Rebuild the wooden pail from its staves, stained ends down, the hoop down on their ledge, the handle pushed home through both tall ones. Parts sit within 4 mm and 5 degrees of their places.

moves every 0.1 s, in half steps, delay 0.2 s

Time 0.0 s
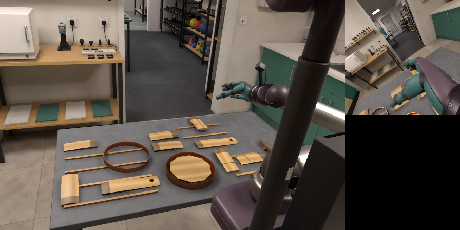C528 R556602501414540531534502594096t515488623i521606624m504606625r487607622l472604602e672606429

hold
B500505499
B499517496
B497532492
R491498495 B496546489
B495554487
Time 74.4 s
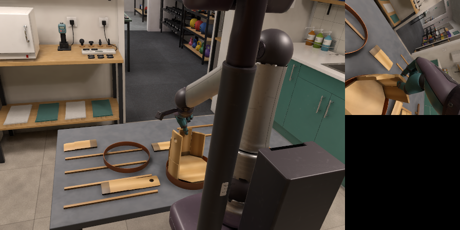C528 R523646495533594511469500595001t515535624i516558626m507544566r490541559l479540553e560538412

R503512497
R500512498
R502510499
hold
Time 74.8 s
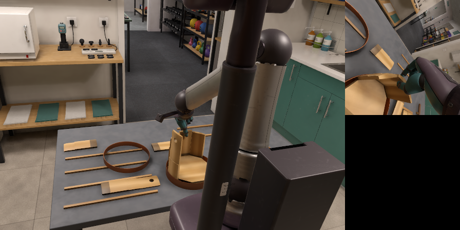C528 R523648494533594511469500595001t515535624i516558626m507544566r490541559l479540553e560538414

R502502499
hold
hold
Rt500505499i501494498m500501500r500501499l500501500
Rt500502500i500498500m500501500r500501500l500501500
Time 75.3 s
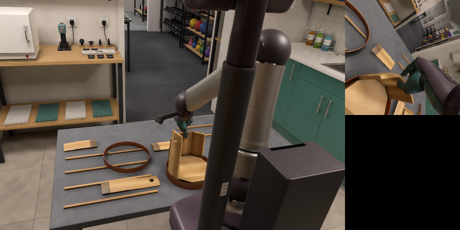C528 R523649494533594511469500595002t515535625i516559626m507544565r490542558l478541553e560539415

Rt500499500i500501500m500499500r500499500l500499500
Rt500497500i499503500m500499500r500499500l500499500
Rt500495500i499505500
Rt500492500i499509500m500500502r500500503l500500502
Rt500494500i499506500r500500504l501499504
Ri500503500m499500507r500499504
Rr500499503l501500504
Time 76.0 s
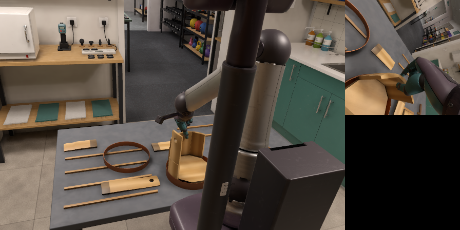C528 R523649494533594511469500595011t515528625i515566626m507543567r491541560l478540554e560539415

Rl500500502
Rm500500502r500500502
Rm500500502l500500501
Rr500500502
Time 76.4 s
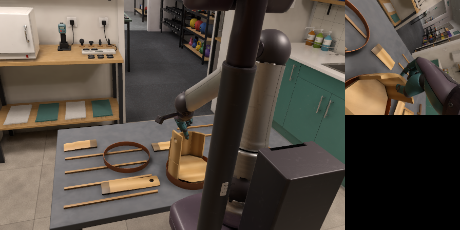C528 R523649494533594511469500595014t515526625i515568626m506543574r491540565l479539559e560539415

Rm500501501r499501501
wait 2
R502478499
R502454499
R500430498
R500422498
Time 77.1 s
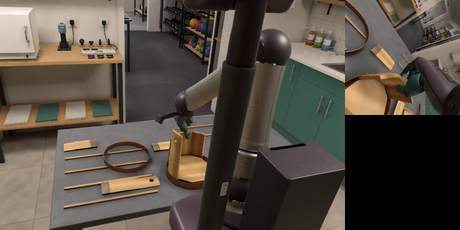C528 R523648494533594511469500595014t515526625i515567626m506544574r490540566l479539560e560538415

R500428498
R500442498
R500464498
hold
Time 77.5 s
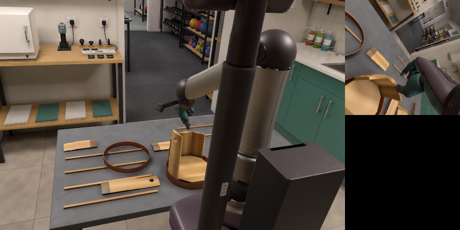C528 R523635494533594511469500595014t515526625i515567626m506544574r490540566l479539560e557536401

hold
hold
hold
hold
hold
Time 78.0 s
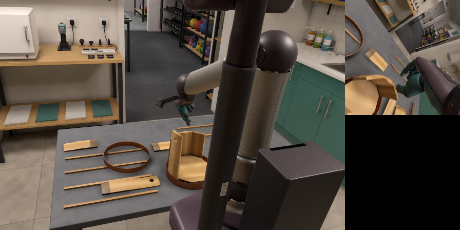C528 R523633494533594511469500595014t515526625i515567626m506544574r490540566l479539560e557536399

B500504500
B501516500
B502531500
B503545501
B504553501
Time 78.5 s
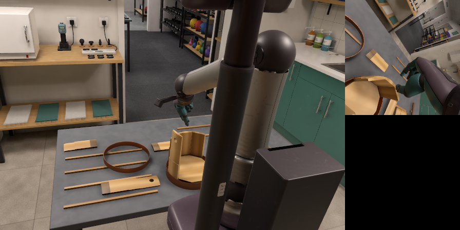C528 R520633493532594511469500595014t515526625i515567626m506544574r490540566l479539560e554536398

B504554501
B504548501
B503537501
B501521500
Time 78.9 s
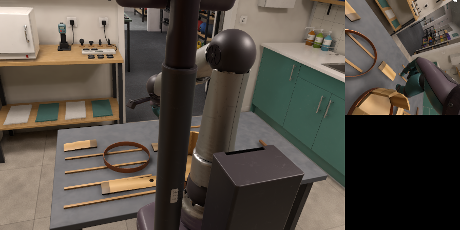C528 R494633487533594511469500595014t515526625i515567626m506544574r490540566l479539560e529536392

hold
hold
hold
hold
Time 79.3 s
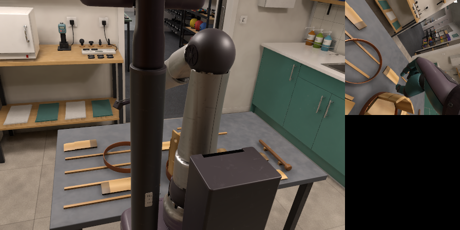C528 R490633486533594511469500595014t515526625i515567626m506544574r490540566l479539560e524536391

hold
hold
hold
hold
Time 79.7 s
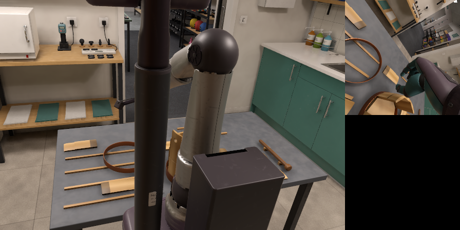C528 R490633486533594511469500595014t515526625i515567626m506544574r490540566l479539560e524536391

R474510506501500496500t500491500i500509500
R445520515502500490500t500479500i500521500
R409534524505498487500t500478500i500522500
R389542531506498483500i500514499
R374546534507498481500
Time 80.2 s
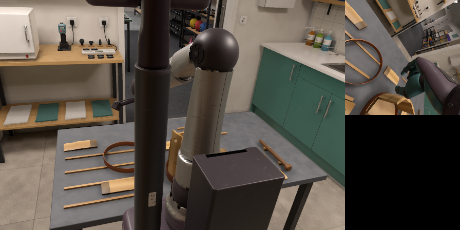C528 R485635487536593511469500595035t515513625i515582626m506544574r490540566l479539560e526538403

R370548533507500479500
R368550532507500479500
R370550531507498479500
R370550531509498480500e383590600
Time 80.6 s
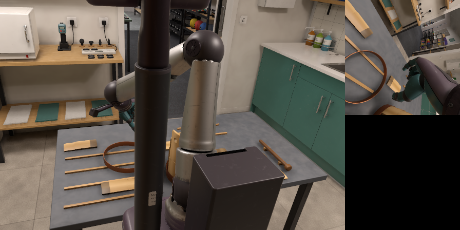C528 R465642493545588514468501595049t515503625i515590625m506544574r490540566l479539560e517547430

R372550531509498480500
R372550531507498479500
R372550531507498479500
R372552531507498479500
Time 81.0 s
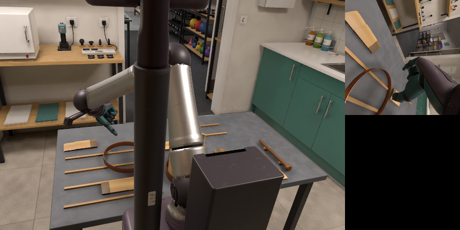C528 R446649498554582518468501595050t515502625i515590625m506544574r490540566l479539560e502558442

R375554530507498481500
R383556530507498481500e375628503
R394556526506498483500
R422554521505498487500
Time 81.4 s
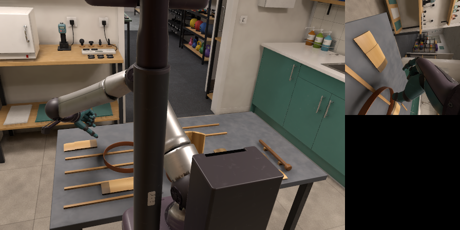C528 R422659504565573521467502594050t515502625i515590625m506544574r490540566l479539560e475581447

R451548512504498491500
R478532507
hold
hold
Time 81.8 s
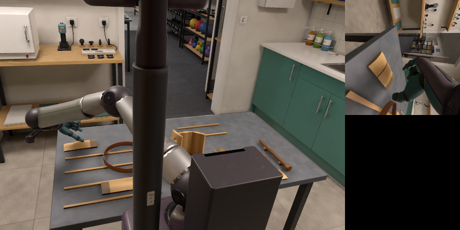C528 R410667508570567523467502594050t515502625i515590625m506544574r490540566l479539560e463596445

hold
hold
R502522499
R504544499
R504558499502498500500
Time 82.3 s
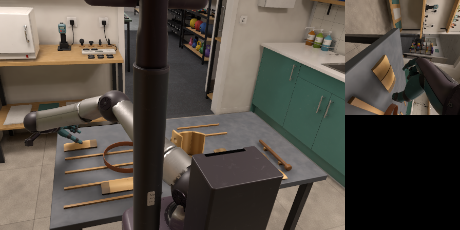C528 R409669508570567524466501594050t515502625i515590625m506544574r490540566l479539560e462597445

R502554499t500503500i500494500
R502536499
R502522499t500504500i500494500
Rt500503500i500495500
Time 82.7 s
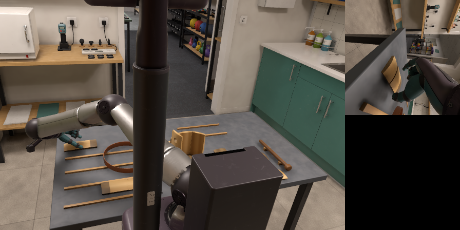C528 R409677508570567525466501594047t515504625i515587625m506544574r490540566l479539560e461602446

Rt500503500i500495500
Rt500503500i500495500
Rt500503500i500495500
Rt500503500i500499500
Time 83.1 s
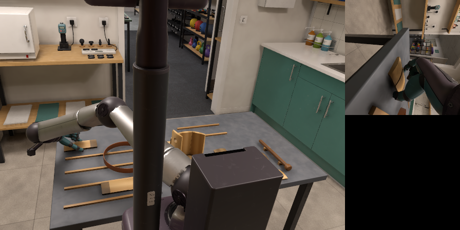C528 R409679508570567525466501594041t515507625i515582625m506544574r490540566l479539560e460602446

Rt500502500i500497500
Rt501507500i501492500m500500498r500500498l500500498
Rt501511499i501487498m500500497r500500497l501500497
Rm500500497
Rt500513499i501487498m500500497r500500497l501501497
Rt500514499m500500497r500500497
Rm500500497l500500498
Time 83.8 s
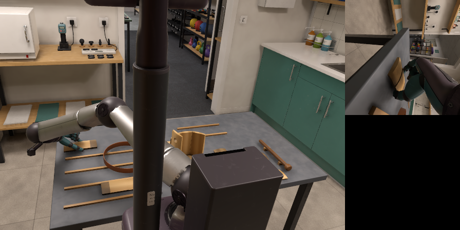C528 R409680508570567525466501594037t515509624i515577625m506544572r490540563l479539557e461603446

R504496499m500500497r500501497l500500498
hold
Rm500500497r500501497l500501498
hold
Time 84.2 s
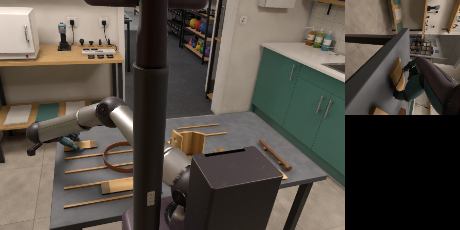C528 R409679508570567525466501594036t515509624i515577625m506544567r490541559l479540554e461602446

Rm500500497r500501498l500501498
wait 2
R507468498499502504500m500501499r500501499l500501499e513482505
R516436496498502508500e530450510
R537404491497504518500e562406516
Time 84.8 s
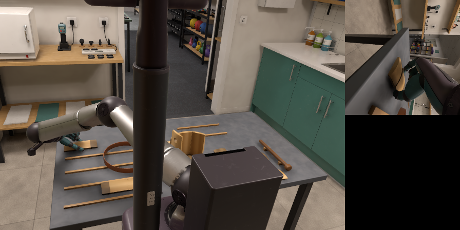C528 R409679508570567525466501594036t515509624i515577625m506544564r490542556l478541551e461602446

R562390485496504524500e589380517
R581384482494504530500
R594386479494506531500
R601390476493506533500
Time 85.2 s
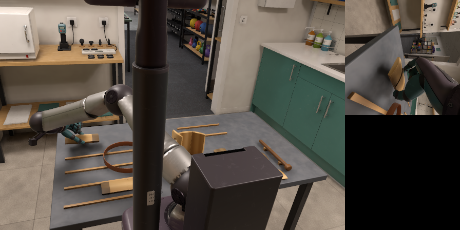C528 R415665507563574523467499594037t515509624i515577625m506545563r490543556l478542551e474584448

R603394475493506533500
R606396473493506533500e637390459
R608398474493506533500e636400444
R608398474494506531500e632408427
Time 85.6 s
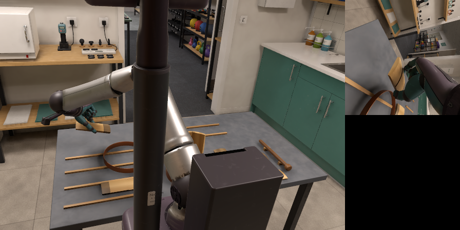C528 R428650504551584519470496595037t515509624i515577625m506545563r490543556l478542551e490567446

R607398476494506531500e625414406
R608400474493506533500e614420387
R608400474493506533500e600428367
R610404475493506533500e581436347
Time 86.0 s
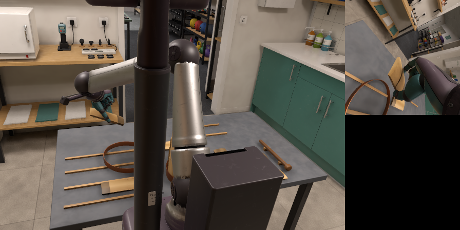C528 R447631499533593515474494596037t515509624i515577625m506545563r490543556l478542551e518547430

R612410473494506531500e545446324
R610424475494506530500e504460315
R605440475495506528500
R605456477495506528500e438490340
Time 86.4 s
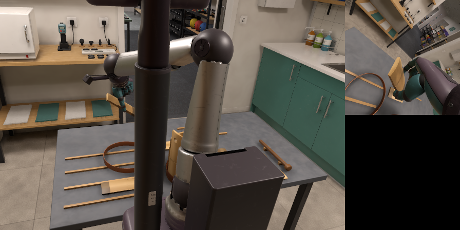C528 R464616495515598510479493597037t515509624i515577625m506545563r490543556l478542551e528538403

R613468477495506528500e435502366
R622476476496504530500
R631492472498504532500
R636512471497504534500
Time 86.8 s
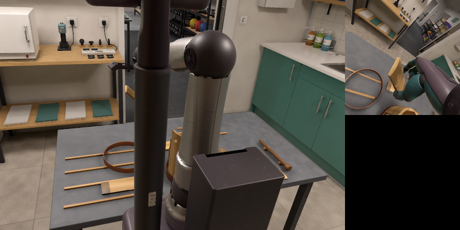C528 R481610491500600507483493598037t515509624i515577625m506545563r490543556l478542551e518537379

R636534471495506536500
R631552472495506536500
R627566473495506534500
R622574474495506534500
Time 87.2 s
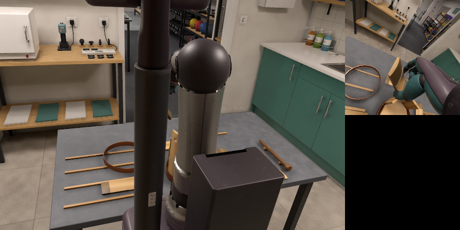C528 R503612486481598505487493599037t515509624i515577625m506545563r490543556l478542551e517538373

R620580473496506532500
R620582475496506532500
R620582475494506531500
R620584475493504533500
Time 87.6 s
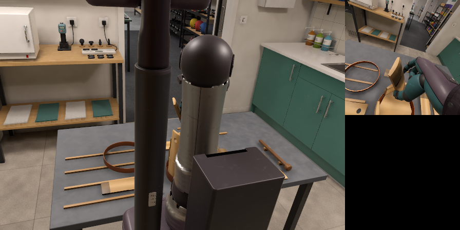C528 R522624482463593503492494600037t515509624i515577625m506545563r490543556l478542551e521536383

R619586473493504533500
R614588474496506532500e603528621
R606586474496506530500
R591584476497506526500
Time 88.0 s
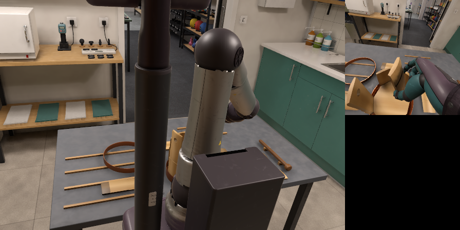C528 R540638478446584501496496600037t515509624i515577625m506545563r490543556l478542551e533538403

R560574482497504520500
R532560488498502514500
R512538493
hold
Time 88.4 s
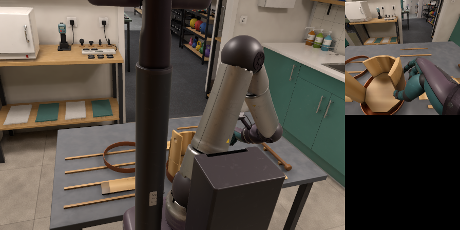C528 R554651474434575501499498600037t514510624i515577625m506545563r490543556l478542551e548545416

hold
hold
hold
hold
